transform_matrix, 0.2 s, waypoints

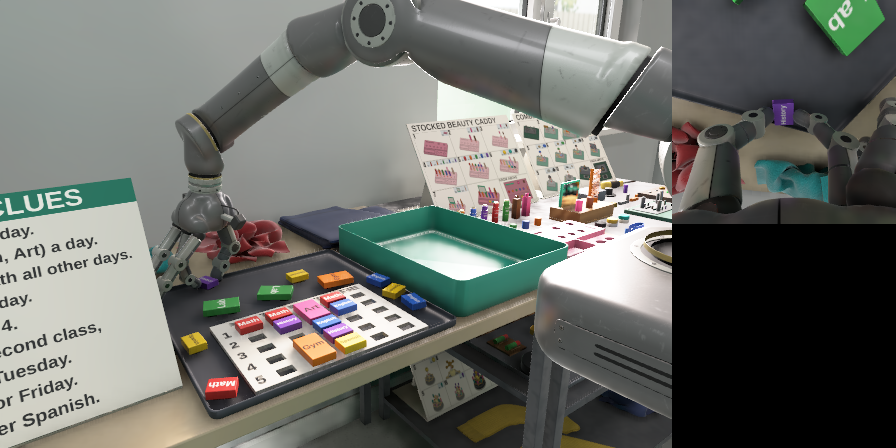R 763 295 33, 11 7 -99, -26 96 4, 25, tips 0 -26 176, 30 122 159, 0 23 178, -30 120 161. Base. Camera -83 562 387, 79 -54 -29, -57 -82 -3
matrix: -0.959 -0.260 0.114 0.763 -0.253 0.965 0.071 0.295 -0.129 0.039 -0.991 0.033; gripper: 0.025; thumb: 0.000 -0.026 0.176; index: 0.030 0.122 0.159; middle: 0.000 0.023 0.178; ring: -0.030 0.120 0.161
base: 0.000 0.000 0.000

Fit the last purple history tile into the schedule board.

matrix: -0.959 -0.260 0.115 0.763 -0.253 0.965 0.071 0.295 -0.129 0.039 -0.991 0.040; gripper: 0.010; thumb: 0.000 -0.022 0.175; index: 0.030 0.114 0.165; middle: 0.000 0.019 0.176; ring: -0.030 0.118 0.162
